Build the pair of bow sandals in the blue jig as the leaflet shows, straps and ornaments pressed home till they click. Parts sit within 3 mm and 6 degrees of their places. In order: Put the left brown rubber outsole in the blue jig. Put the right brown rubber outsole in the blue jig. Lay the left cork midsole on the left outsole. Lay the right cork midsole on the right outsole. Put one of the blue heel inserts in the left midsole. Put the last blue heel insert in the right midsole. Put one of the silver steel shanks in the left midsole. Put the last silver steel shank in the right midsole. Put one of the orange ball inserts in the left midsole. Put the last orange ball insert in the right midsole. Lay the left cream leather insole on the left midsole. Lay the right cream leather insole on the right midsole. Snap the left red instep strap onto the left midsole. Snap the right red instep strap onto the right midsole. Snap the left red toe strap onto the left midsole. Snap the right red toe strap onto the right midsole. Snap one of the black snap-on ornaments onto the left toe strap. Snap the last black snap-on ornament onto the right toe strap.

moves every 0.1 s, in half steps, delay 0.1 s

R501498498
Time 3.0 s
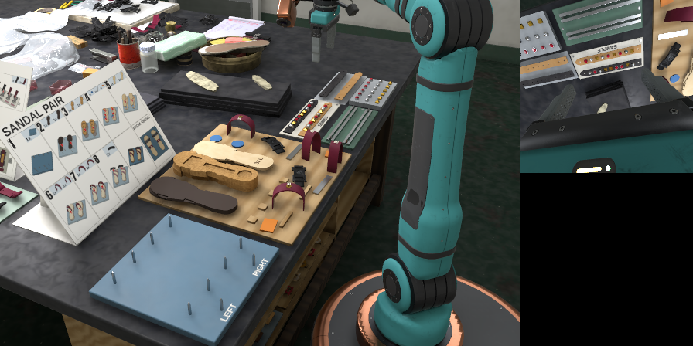C534 R542651625500600500455500410110

R496490491
R484480479500500500460
R464474454500500500460
R442478426500500500460
R424488404500500500477
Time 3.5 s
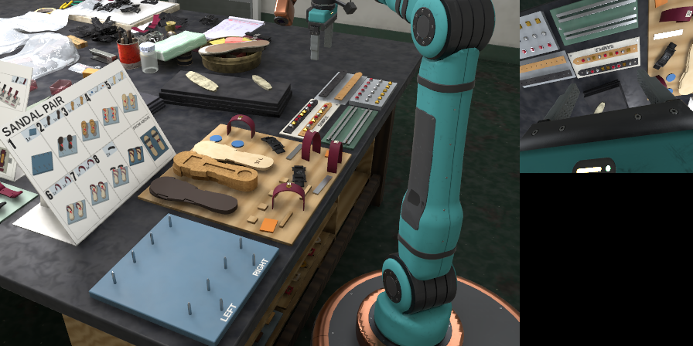C534 R538648620500600499455500410076

R413498392
R410506389
R410512389
R412514388
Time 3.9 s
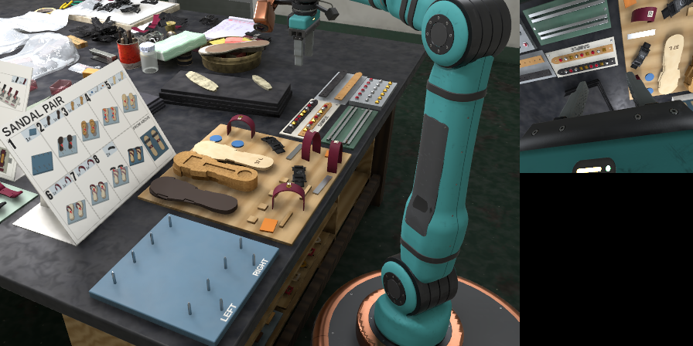C534 R522648602501600500456500410064

R411518391
R410522389
R411524391500502502500
R412528390
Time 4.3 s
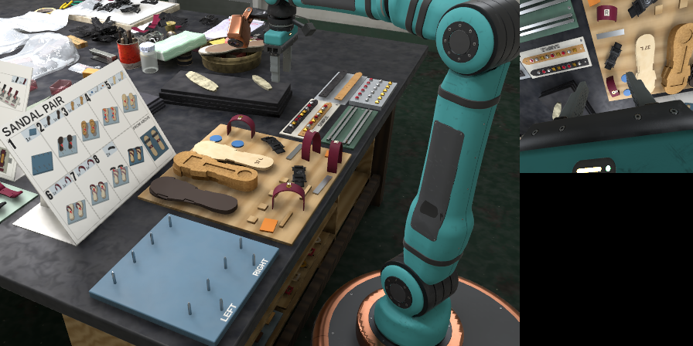C534 R506652582501600500455500410064

R412528390
R412534390
R413536392
R413542394
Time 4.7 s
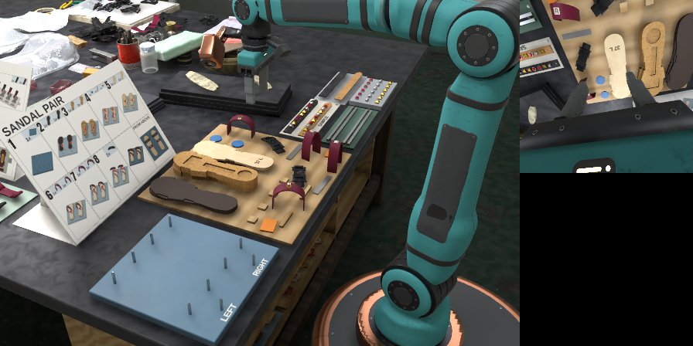C534 R489658563501600501455501411064

R413544394
R414550396
R416554397
R419560401
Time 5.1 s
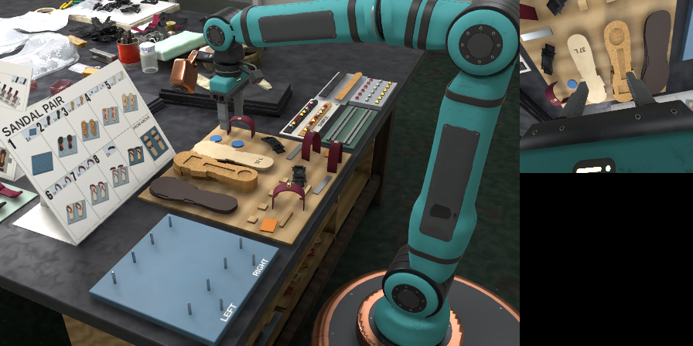C534 R474666544501600501455501411064

R422566402
R429574413
R440578424
R455576445
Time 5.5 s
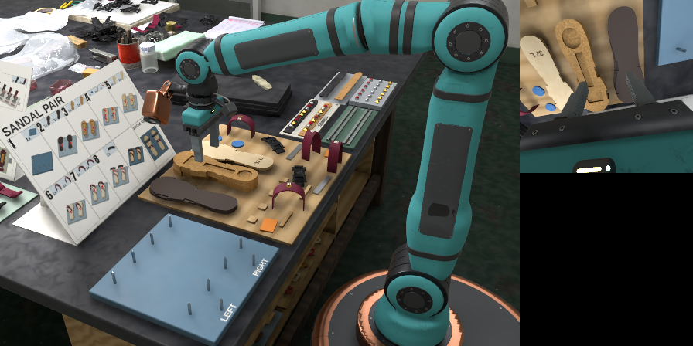C534 R460679527501600501455501411064

R472568464
R485552481
R494536491
R499520496
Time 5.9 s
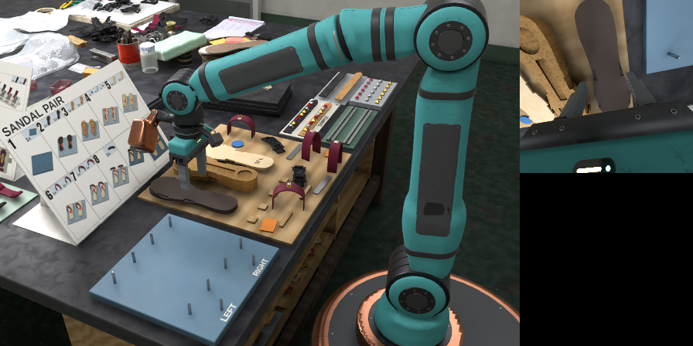C534 R454691521501600500455501411064

hold
hold
hold
hold
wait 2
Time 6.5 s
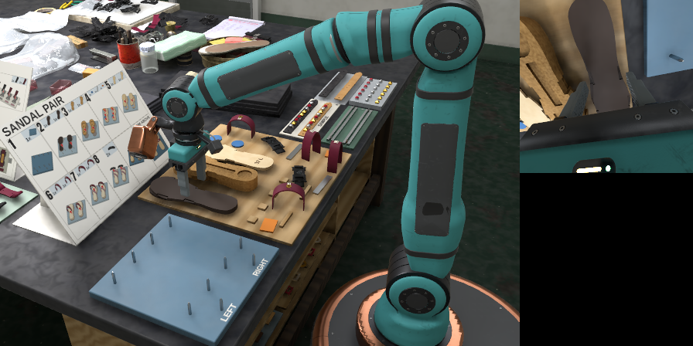C534 R454693520500600500455500411064

R502496501
hold
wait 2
R504510499498502500500
R504520499
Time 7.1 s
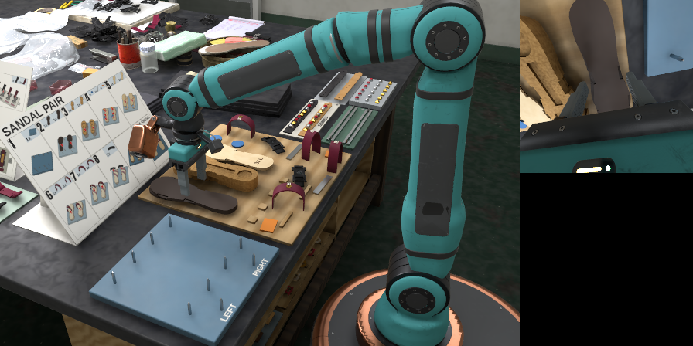C534 R454693521500600500454500411064

R504530501
R502528500
R502522500
R502512500
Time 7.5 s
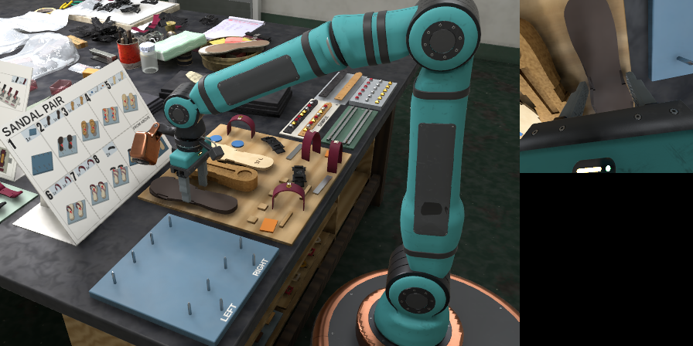C534 R455698521500600499454499411064

R502504500500500502500
R502500500500500502493
hold
R500498500500500500493
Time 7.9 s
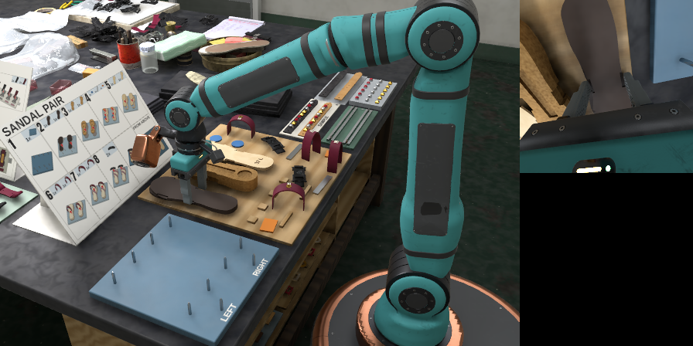C534 R455699521500600499454499411057

hold
R502498500500500500493
R502498500
R502496500500500500493
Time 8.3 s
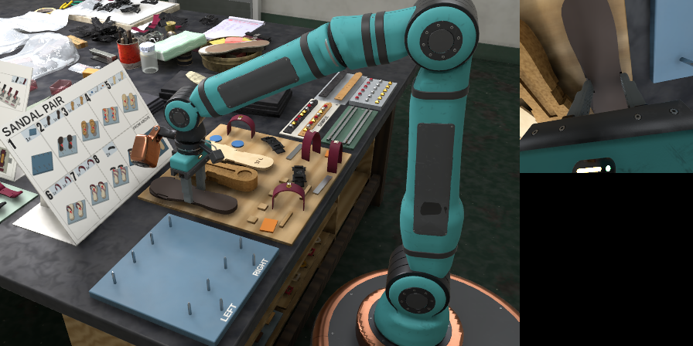C534 R455699521500600499454499411046

R502484500
R501470498500500500493
R500452484
R499442463
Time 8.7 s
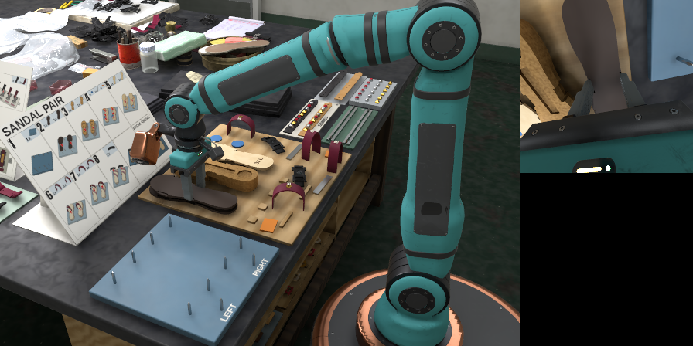C534 R454695520500600499454499411045

R496442427
R494448396
R491458374
R491468368
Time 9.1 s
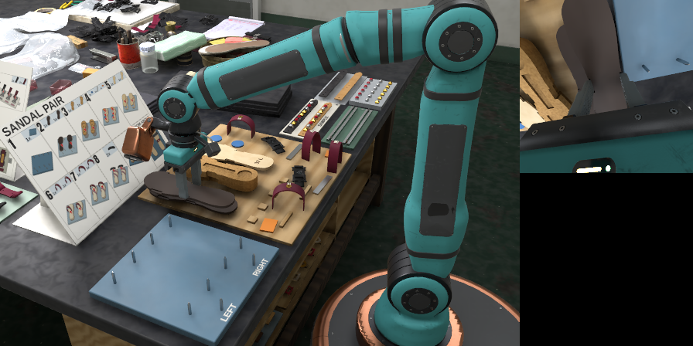C534 R453686504500600500454500411045

R490478364
R492484364
R492490364
R492494364
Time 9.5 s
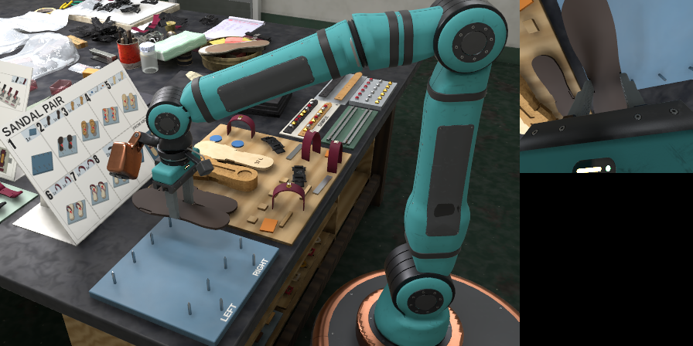C534 R451683479500600500454500411045

R492502364
R491508366
R492516378
R494520394
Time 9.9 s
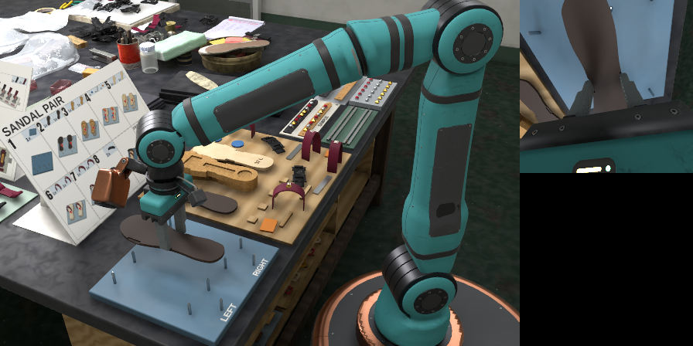C534 R449684455500600500454500411045

R496524420
R498526445
R498524469
R500518485
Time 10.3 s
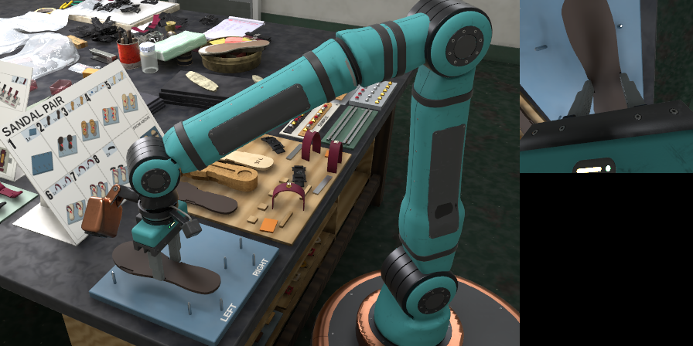C534 R448689443500600500454500411045

hold
hold
R502498501
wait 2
R502502501
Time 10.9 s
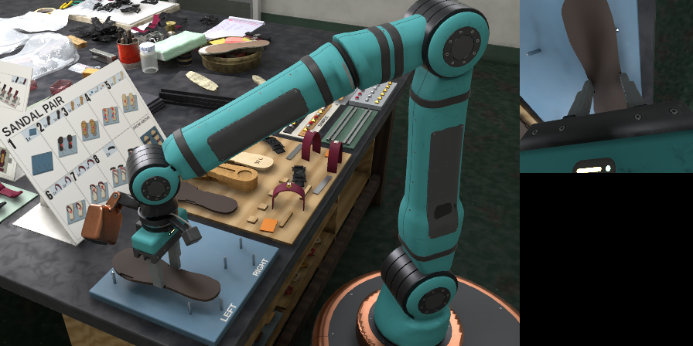C534 R448690443500600499454500411045

R504508501500500502500
R504514501
R504516501
R502522501
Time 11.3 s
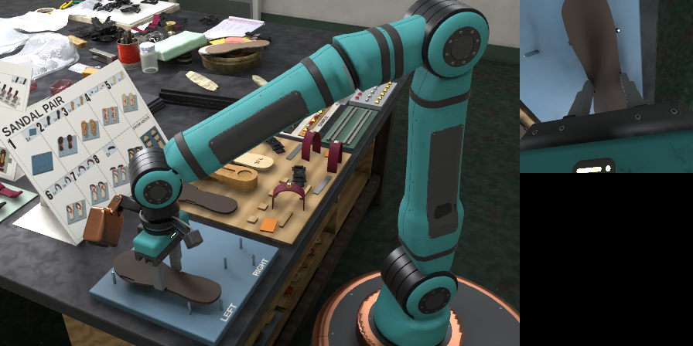C534 R449693443499600500454499411045

R502526501
R502530501
R502528501
R502520500
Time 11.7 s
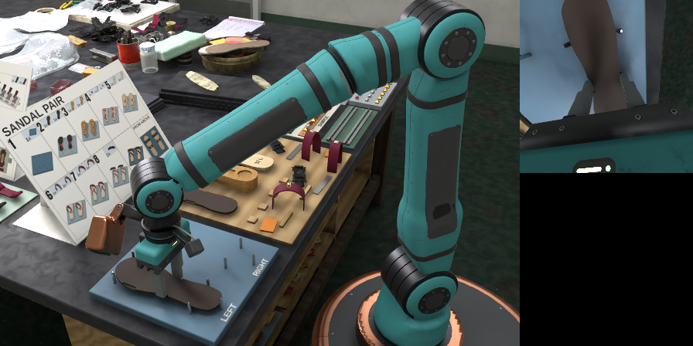C534 R449699443500600500454500411045

R502510500
hold
hold
R502500501498500500510
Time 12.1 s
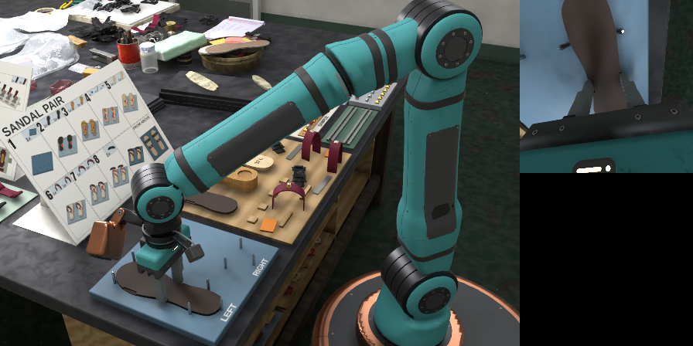C534 R449700443499600500454499411045

hold
hold
hold
R502490500
R502476500
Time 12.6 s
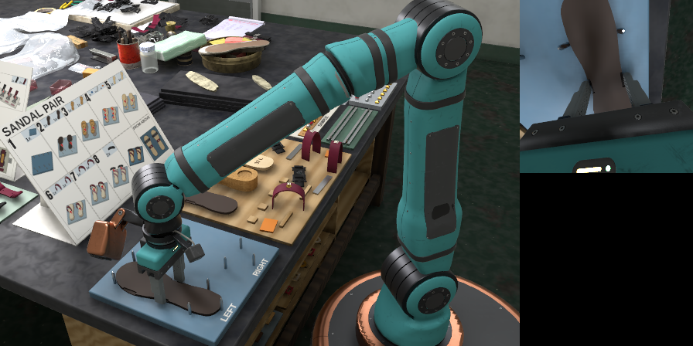C534 R449700443499600499454499411055

R503460512500500500508
R503448530
R505446561
R509450593
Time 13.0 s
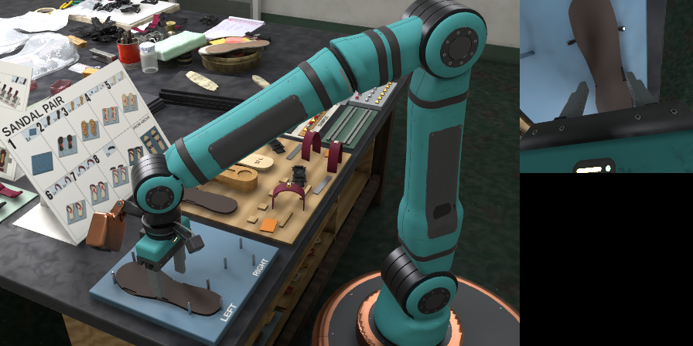C534 R449694446499600499454499411063

R511460619
R513470633502500500500
R513480635
R514486637
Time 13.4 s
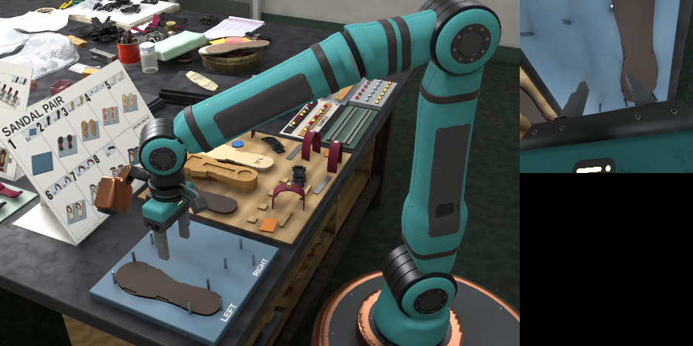C534 R450687467500600498454498411063

R512492639
R512498639
R512502639
R512508637504498501500
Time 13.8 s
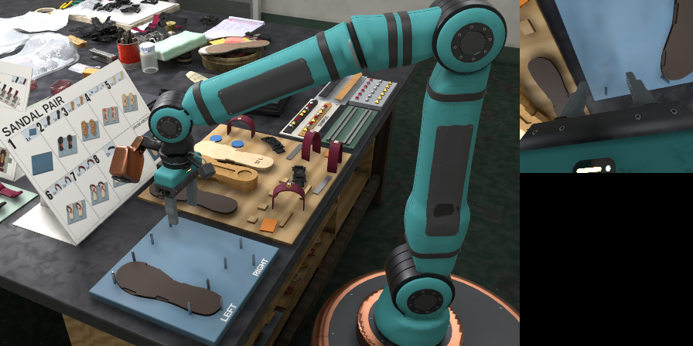C534 R453686492500600498454498411063

R512514629
R510520615
R509526593502500500500
R506528566
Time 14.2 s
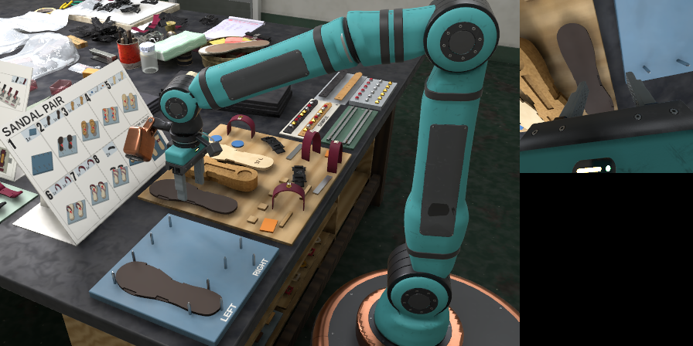C534 R455689514499600499455499411063

R504526542
R503522522
R502516510
R500508502
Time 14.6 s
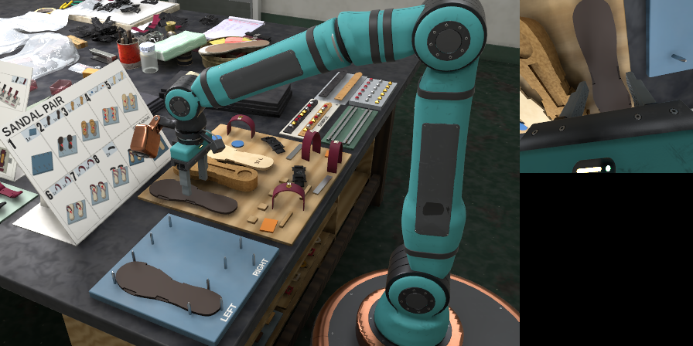C534 R455694522500600499454499411063

hold
hold
R502508500
R502518500
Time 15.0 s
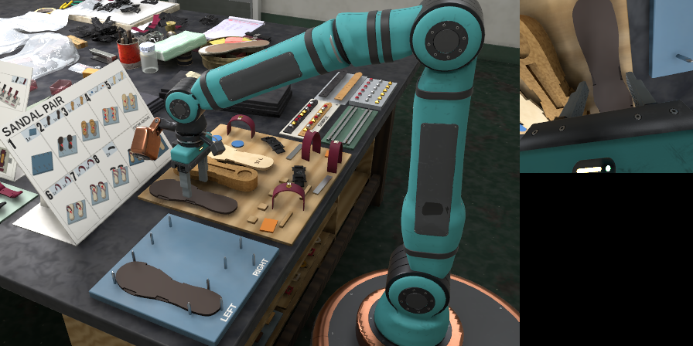C534 R455695522500600500455500411063

R502526500
R500526500
R500518500
R500512500
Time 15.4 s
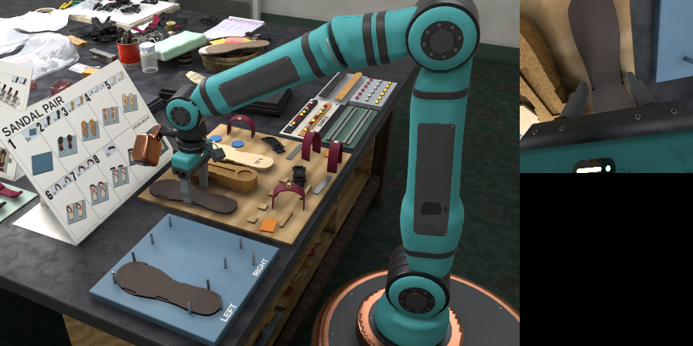C534 R455700522500600500455500411063

R502504500
R502502500
hold
R502498500500500500493
hold
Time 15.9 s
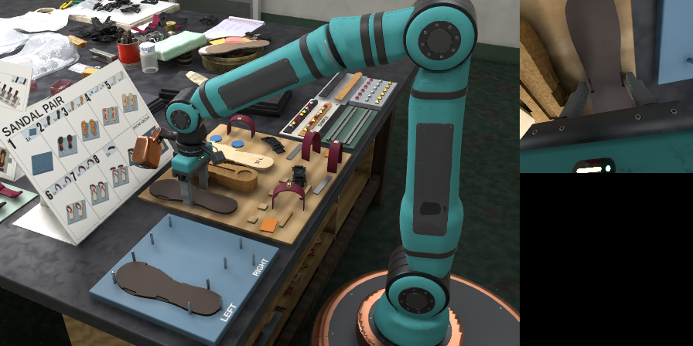C534 R455701522500600500455500411063

hold
hold
hold
R502498500500500500493
hold
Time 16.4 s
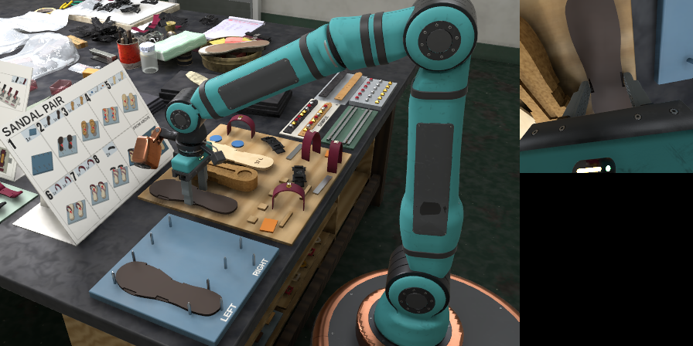C534 R455701522500600500455500411049

R502498500500500500493
hold
R502498500500500500493
R502490500
R502478500500500500493
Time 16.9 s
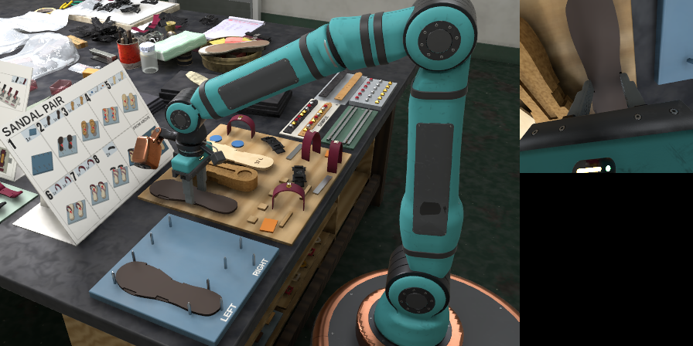C534 R455701522500600500455500411046

R502458493
R506442482
R510434456
R516434426
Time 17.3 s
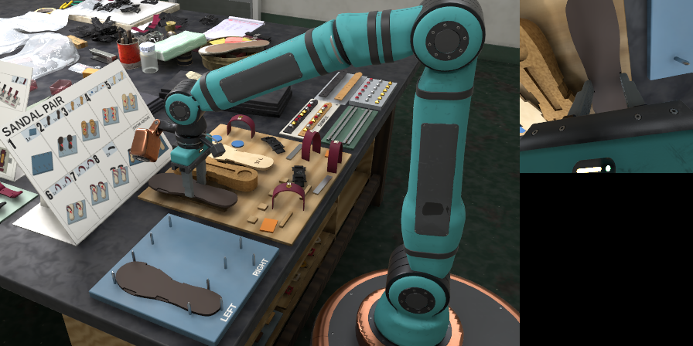C534 R456692519500600500455500411045

R524444397
R525456380
R528474373
R527488371
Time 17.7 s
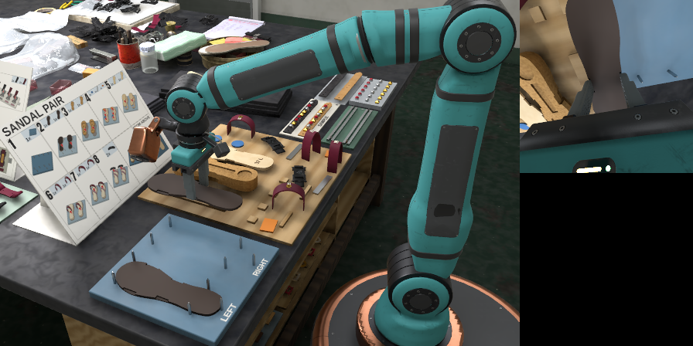C534 R460684499500600501455501411045

R525502380
R523514393
R518524417
R514530441
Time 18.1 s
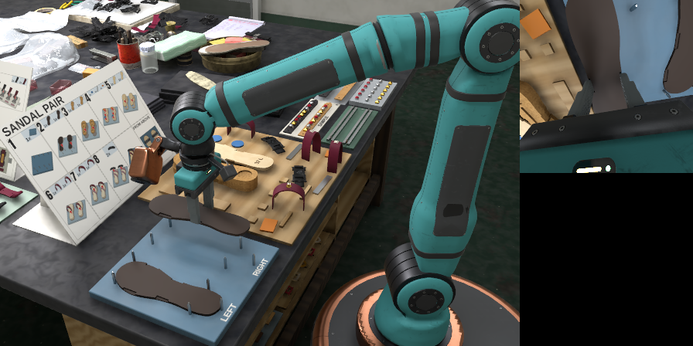C534 R463686479500600501455501411045

R508528465
R506524484
R503514495
hold
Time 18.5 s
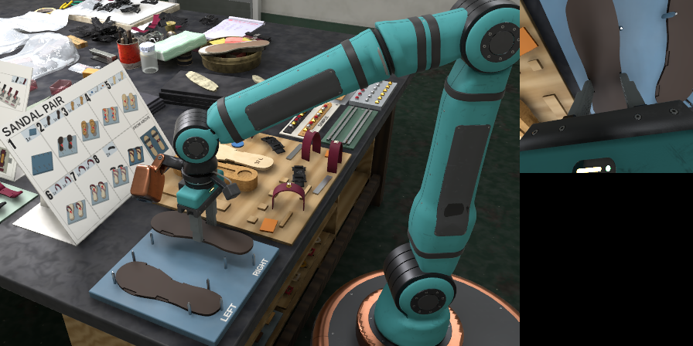C534 R464691474500600500455500411045

R502500500
hold
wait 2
R502502501
R502508501
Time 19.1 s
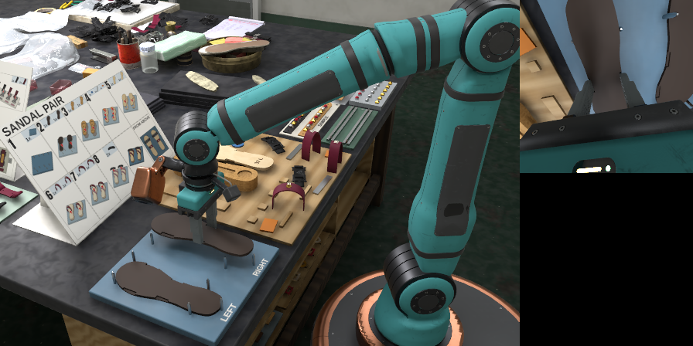C534 R464691474500600500455500411045

R504514501
R504518499
R502522500
R500524500
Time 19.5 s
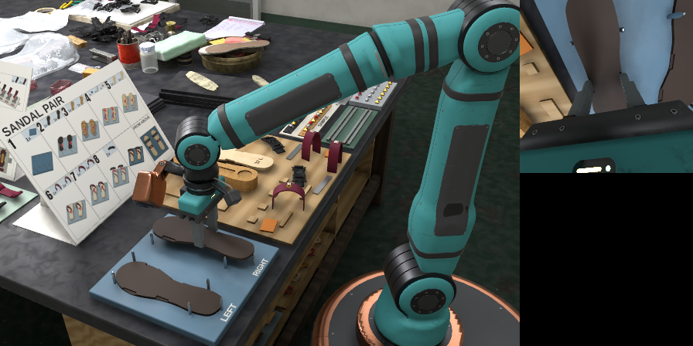C534 R465695474500600500455500411046

R500528502
R502526501
R502520500
R502510500
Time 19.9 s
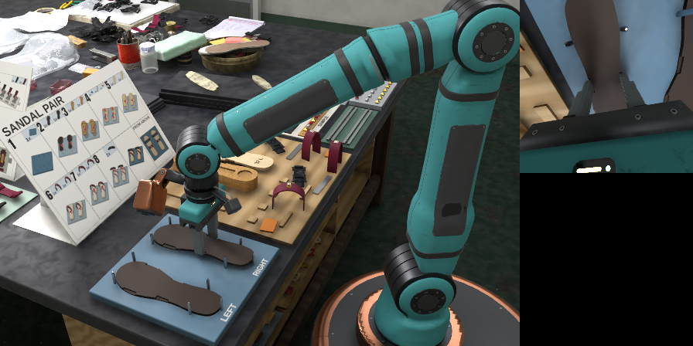C534 R464700474500600500454500411045

R502502500
hold
hold
R502500500500500498510
hold
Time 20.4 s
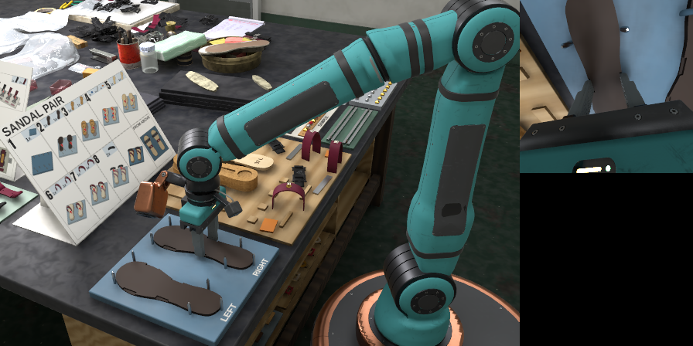C534 R464700474499600500454500411049

hold
hold
R502492500
R502478500
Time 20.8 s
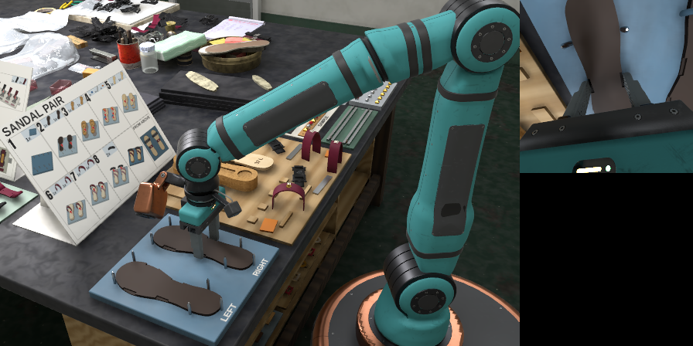C534 R464700474500600500454500411055

R502458510500500502508
R504440524
R505432554
R506432587
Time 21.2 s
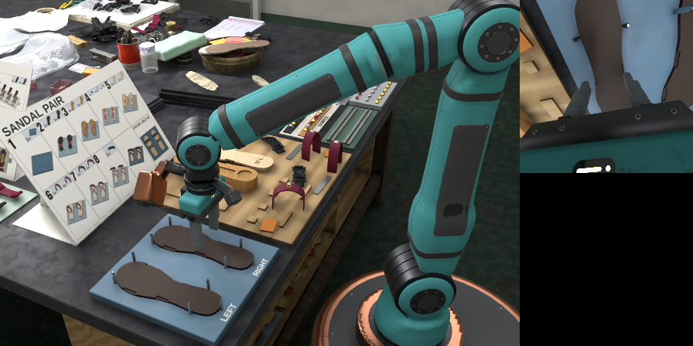C534 R465691478499600500454500411055

R505442618
R505454633
R507466641
R507476643
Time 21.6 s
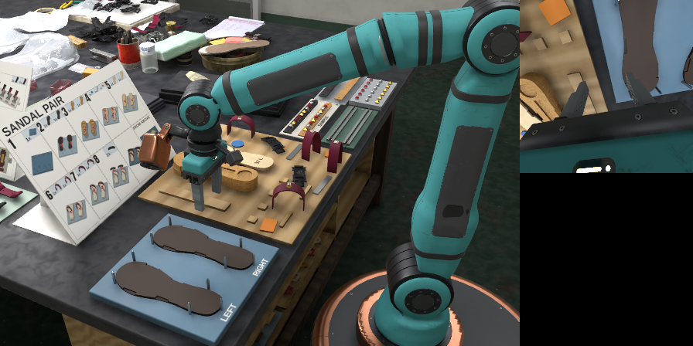C534 R465682501499600499454499411063

R508486645
R508494645501500498500
R506502639
R505512627
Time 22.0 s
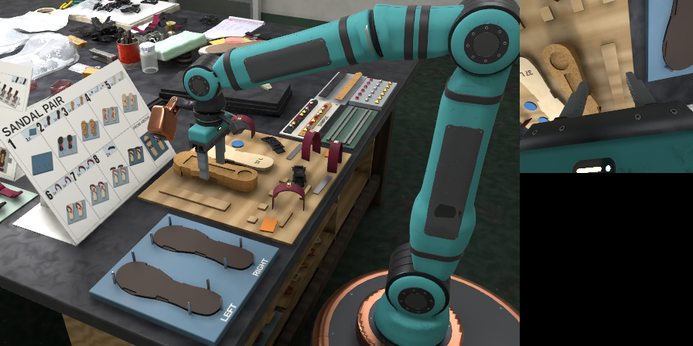C534 R467681526500600499454499411063

R506520604
R505526577
R504528548
R502524524
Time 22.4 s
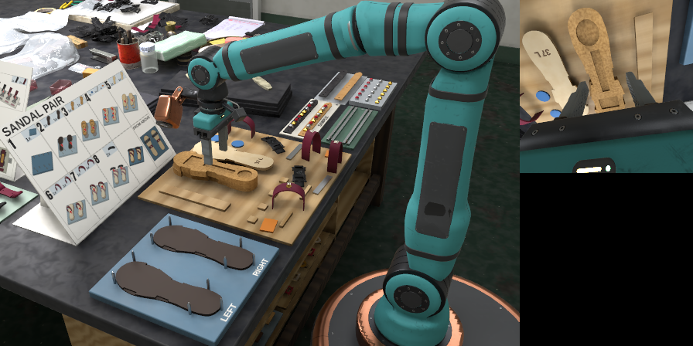C534 R467685542500600499454499411063

R502516510
hold
hold
hold
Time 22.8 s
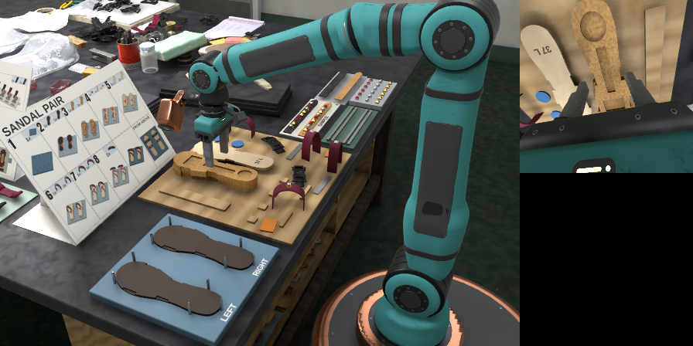C534 R467687543500600500454500411063

hold
hold
R500498498
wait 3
R500512500
R498526500
